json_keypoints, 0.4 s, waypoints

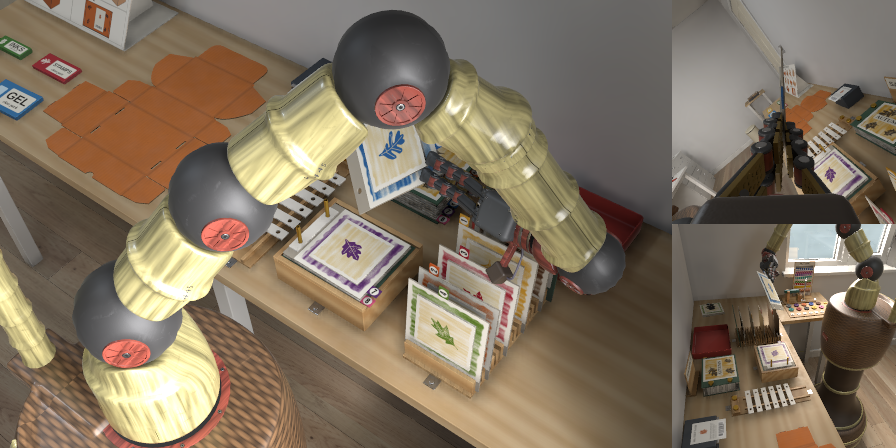R 497 -138 1179, 23 96 -15, 78 -27 -56, 1. Base. Camera -253 -620 2075, 49 45 -75, 61 -79 -8
{"arm": {"points": [469.4, -253.3, 1196.9, 488.1, -134.9, 1185.0, 505.0, -140.7, 1173.1]}, "base": [0.0, 0.0, 0.000]}

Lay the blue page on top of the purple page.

{"arm": {"points": [403.1, -186.6, 1123.3, 452.9, -77.0, 1125.4, 462.2, -82.7, 1108.6]}}
